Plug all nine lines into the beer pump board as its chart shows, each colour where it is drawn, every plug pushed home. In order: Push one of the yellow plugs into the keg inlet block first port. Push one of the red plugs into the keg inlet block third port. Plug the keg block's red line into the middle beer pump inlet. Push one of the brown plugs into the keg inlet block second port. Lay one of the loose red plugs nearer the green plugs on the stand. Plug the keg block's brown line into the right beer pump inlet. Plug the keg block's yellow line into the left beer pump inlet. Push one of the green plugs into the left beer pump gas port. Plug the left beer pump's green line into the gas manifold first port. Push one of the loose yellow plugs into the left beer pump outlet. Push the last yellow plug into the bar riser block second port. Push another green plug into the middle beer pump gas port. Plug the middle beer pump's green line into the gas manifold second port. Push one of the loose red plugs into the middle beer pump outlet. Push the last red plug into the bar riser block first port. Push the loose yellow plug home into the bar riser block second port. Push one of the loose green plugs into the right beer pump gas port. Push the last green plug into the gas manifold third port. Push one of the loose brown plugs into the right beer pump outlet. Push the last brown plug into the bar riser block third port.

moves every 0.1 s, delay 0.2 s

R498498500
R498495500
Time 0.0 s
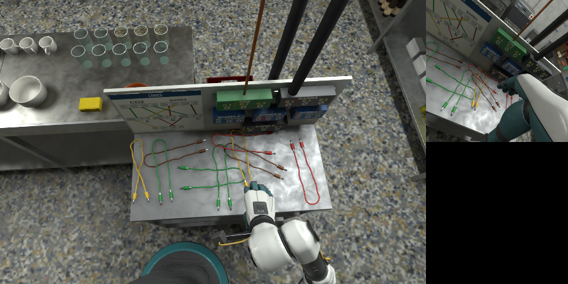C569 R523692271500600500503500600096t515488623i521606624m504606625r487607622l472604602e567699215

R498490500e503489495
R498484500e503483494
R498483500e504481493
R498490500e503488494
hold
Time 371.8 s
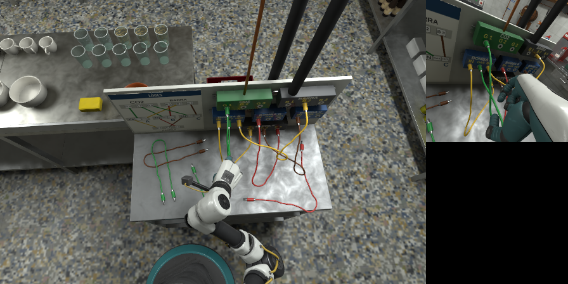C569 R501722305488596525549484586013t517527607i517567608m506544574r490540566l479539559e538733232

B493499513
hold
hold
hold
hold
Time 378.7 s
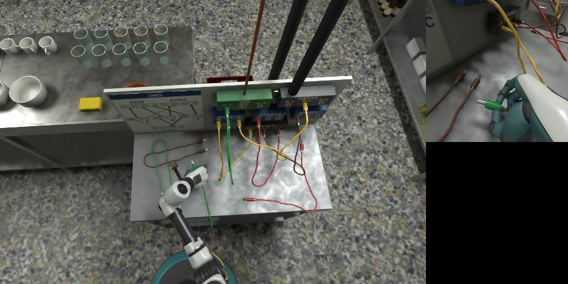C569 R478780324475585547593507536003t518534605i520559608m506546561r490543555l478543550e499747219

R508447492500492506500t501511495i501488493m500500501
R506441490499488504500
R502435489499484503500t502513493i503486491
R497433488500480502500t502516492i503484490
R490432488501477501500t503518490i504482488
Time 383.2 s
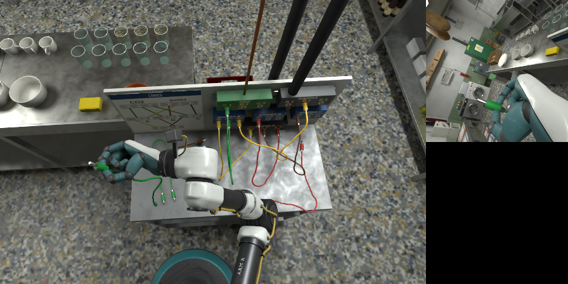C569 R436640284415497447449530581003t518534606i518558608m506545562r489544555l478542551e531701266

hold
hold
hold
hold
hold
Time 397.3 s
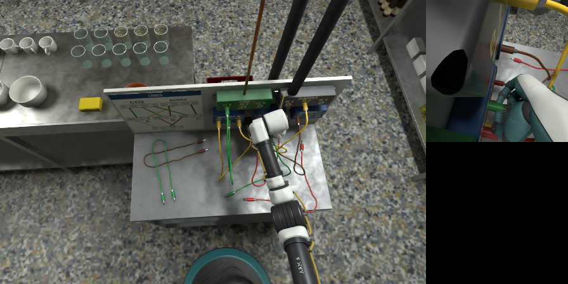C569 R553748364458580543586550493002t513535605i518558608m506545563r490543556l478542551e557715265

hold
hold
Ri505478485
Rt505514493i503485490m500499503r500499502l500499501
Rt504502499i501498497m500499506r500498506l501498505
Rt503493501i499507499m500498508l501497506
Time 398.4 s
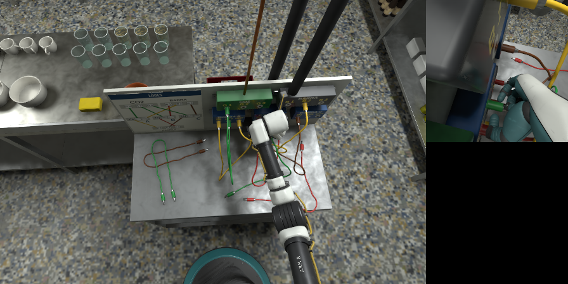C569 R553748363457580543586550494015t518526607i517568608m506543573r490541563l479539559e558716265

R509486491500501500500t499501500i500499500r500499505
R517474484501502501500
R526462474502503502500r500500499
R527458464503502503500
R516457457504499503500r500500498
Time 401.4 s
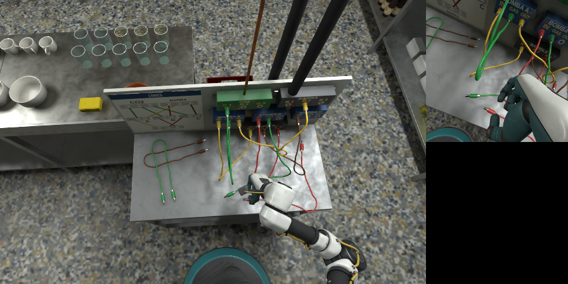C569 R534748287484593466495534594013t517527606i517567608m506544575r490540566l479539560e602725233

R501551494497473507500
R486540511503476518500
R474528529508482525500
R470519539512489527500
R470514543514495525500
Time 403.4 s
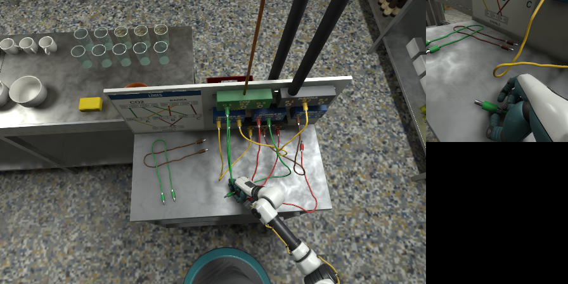C569 R517792298457588479457500590013t517527606i517567608m506544575r490540566l479539560e586742216

hold
R498502498
hold
Rt500504501i500495501
hold
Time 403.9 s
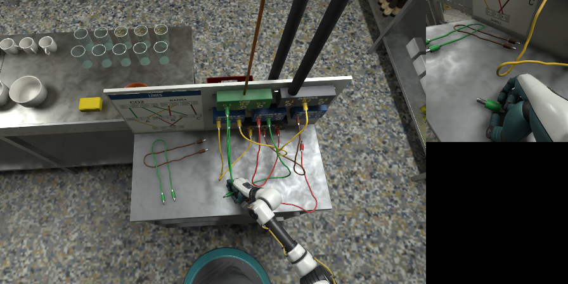C569 R516793298457588480457500590012t517528606i517567607m506544575r490540566l479539560e584743215

Ri500495500
Rt500502500i501495500
Rt500502500i501495500
Rt500499500i500499500
Rt500508497i501492496m500500498r500500499l500501498
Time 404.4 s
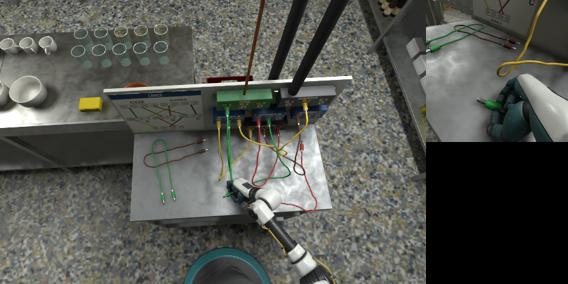C569 R516793298457588480457500590005t518532606i518560608m507544575r490540566l479539560e584743215

Rt501517491i503484490m500500497r500500497l501500497
Rt503523487i505479486m500500497l501500497
R500501499m500500497r500500497l501500497
Rm500500497r500500497
Rm500500497r500500497l500500498
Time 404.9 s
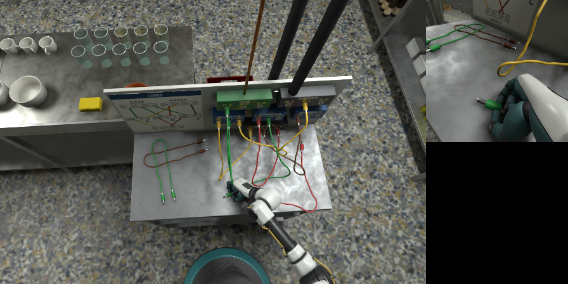C569 R516793298457588480457500590002t518534605i519558607m507544571r490540563l479539556e584743215

Rt502521487i504479487m500500497r500500497l500500498
hold
Rm500500497r500501497l500501498
hold
Ri504479486m500500497l500501498
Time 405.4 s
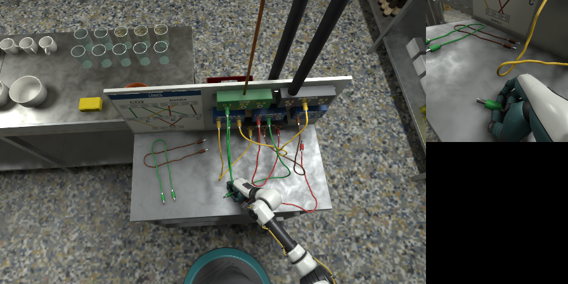C569 R516793298457588480457500590001t518535605i519558607m507544567r491540559l479539553e584743215

Rt502522487i504478486m500501498r499501499l500501499
hold
hold
R508491492499503499500m500501499r500501499l500501499
R518480484499506498500
R528473475498511498500t503520487i505479486m500500499r500501499
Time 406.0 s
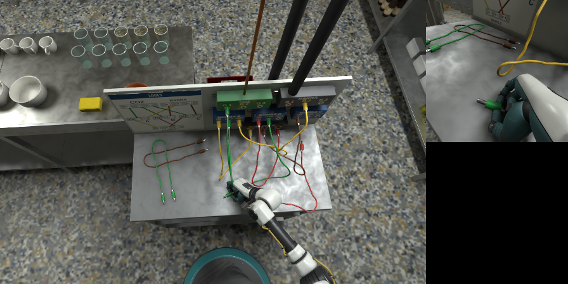C569 R516793298457588480457500590002t518535605i519558607m507545563r490542557l478541552e586742214

R534474468497513498500t503521487
R532473463496514499500t503522486i505478484
R525470463497514500500i505478485r500501500
R513462467498514501500
R505456476499515500500
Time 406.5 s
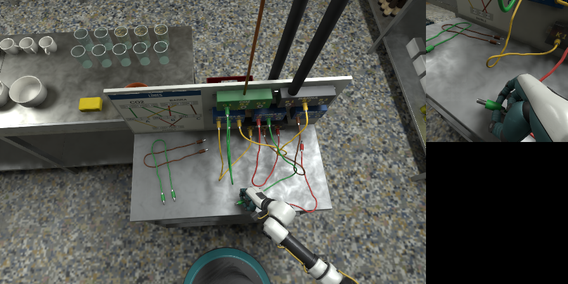C569 R531781284457589485475505597002t517535605i518558608m507545562r490543556l478542551e610728204

R500448499504517498500
R499443521509519495500
R502442538511521493500
R505444545511522492500
R509444546509523493500
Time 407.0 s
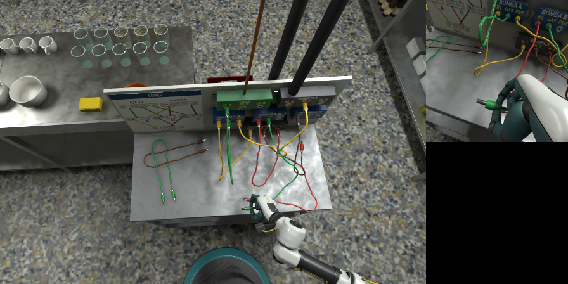C569 R535755285459591506507497600002t517535605i518558608m507545562r490543556l478542551e617721208

R509442543507524495500
R507441538503524499500
R503441533500523504500
R494443530497520511500
R484448528495517518500
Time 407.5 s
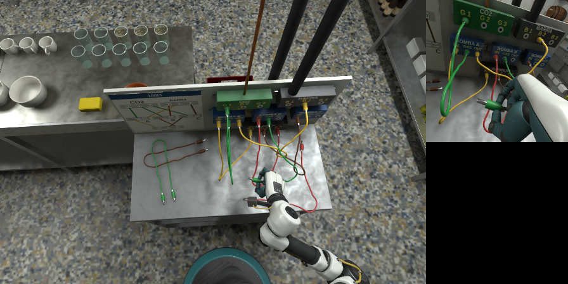C569 R539731304469591527540487591002t517535605i518558608m507545562r490543556l478542551e595733227

R477458526494513524500t503521487
R474470523493510526500
R478482518491507526500t503522487
R482489512487506526500
R492497506483508521500t504522486
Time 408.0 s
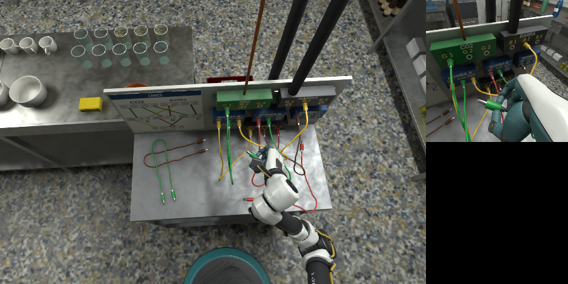C569 R530711317446579527560514578002t517535605i518558608m507545562r490543556l478542551e582728247

R501502503479510517500
R507504507479513514500
R510503515480517514500
R508503525483520515500
R505503533485521515500t503521487
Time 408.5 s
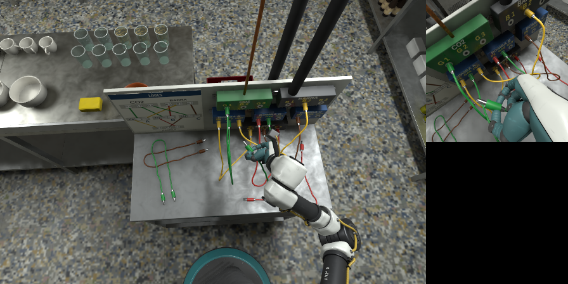C569 R528711321426565517562554557002t517535605i518558608m507545562r490543556l478542551e597712253

R500505537487521515500
R495507539489521515500t503519489i504480488
R490510537490519513500t503521487i505478486
R486512535491516511500t503522486i505477484
R485513532492512508500
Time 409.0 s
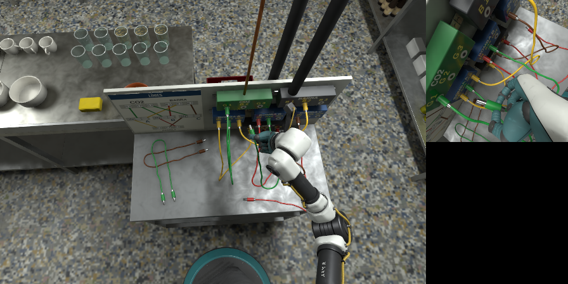C569 R529713338419550531557580520002t517535606i518558608m507545562r490543556l478542551e582715260

R486512527494507505500
R490507517497503503500t504522486
hold
Rt504521487i505478485
R501498498t503517490i504482488r500500499
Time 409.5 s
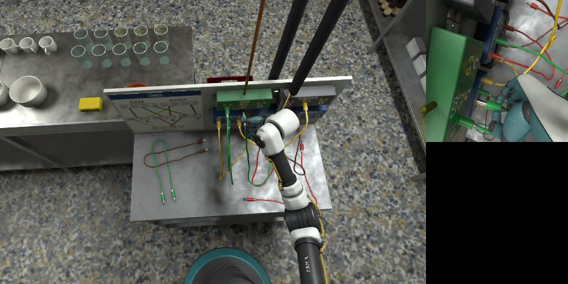C569 R523719352419545536550587503002t517535606i518558608m507545562r490543556l478542551e567715264

Rt502513494i503485492m500501499r500501498l500501499
Rt502510495i503488494
Rr499500500
R499498498i501488493m500499501l501499501
hold
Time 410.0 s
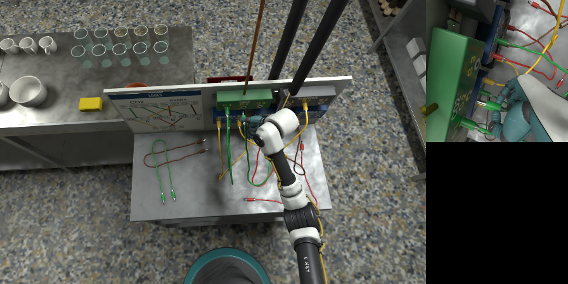C569 R523719352419545537550587503003t517534606i522558609m507546561r490544554l478543550e567715264

hold
hold
hold
hold
hold
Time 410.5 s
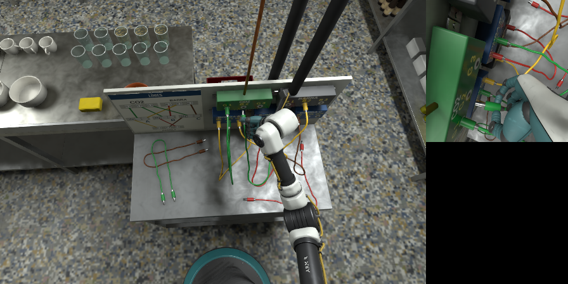C569 R523719352419545537550587503003t517534606i521558609m507545562r489543555l478542551e567715264

hold
hold
hold
hold
Rt504511495i500487492
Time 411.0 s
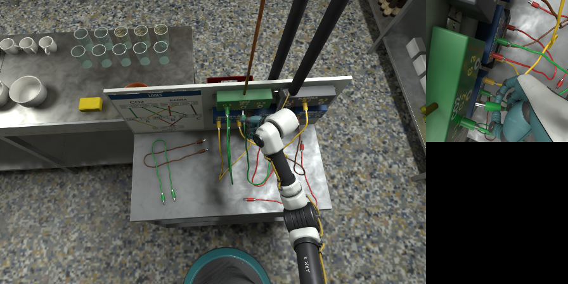C569 R523719352419545537550587503003t517534606i521558609m507545562r489543555l478542551e567715264

hold
hold
hold
hold
hold
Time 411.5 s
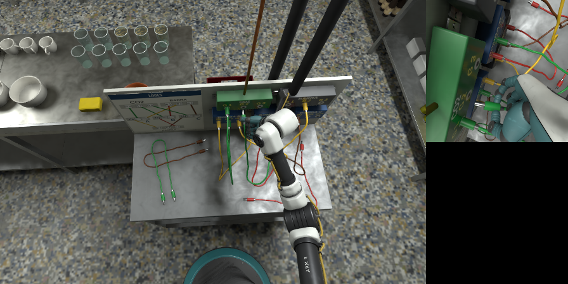C569 R523719352419545537550587503003t518534606i523558609m507545562r489543555l478542551e567715264

hold
R500498502495504499500
R499498505490508499500
R498498507486509499500
R497498506486509499500
R499498503491506499500
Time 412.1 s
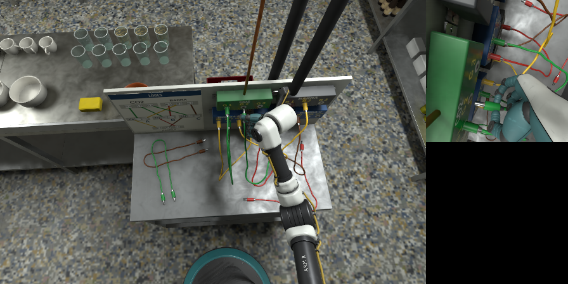C569 R523719354422550538550586490003t518534606i523558609m507545562r489543555l478542551e561712268

Rt504511495
hold
hold
hold
hold
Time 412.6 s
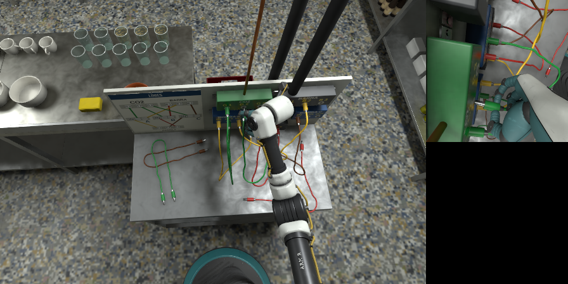C569 R523719355424553538550584480003t519534606i523558609m507545562r489543555l478542551e557708270

hold
R498498497
R499498497
hold
hold
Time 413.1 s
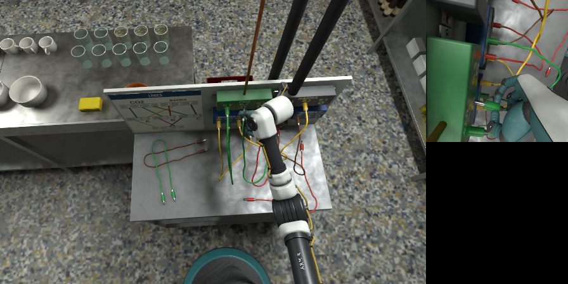C569 R523719355424554538550584480003t519534606i523558609m507545562r489543555l478542551e556709270

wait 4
R498496498
R497495497
hold
R499497498
R500498500
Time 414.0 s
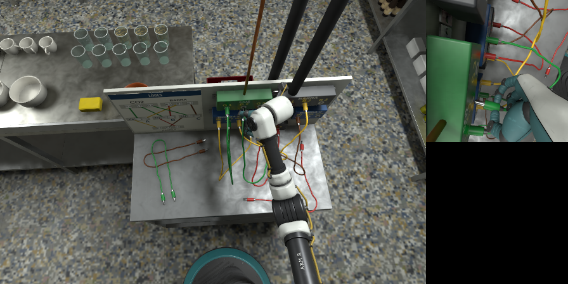C569 R522719355425554538550584480003t519534606i523558609m507545562r489543555l478542551e556709270

R500498501
R500498503
R500498503
R500498502
R500498500500501499500
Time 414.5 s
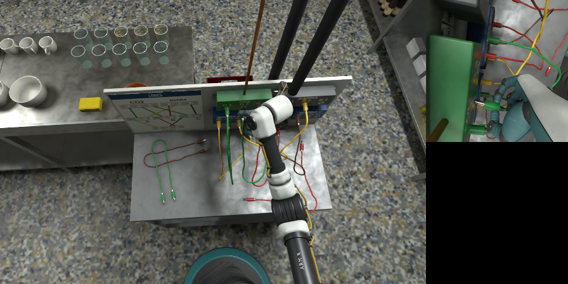C569 R522719356424554538550584480003t520534606i523558609m507545562r489543555l478542551e555707270

hold
Rt503512494
Rt503513494i498486491
Rt503512494i498487492
hold
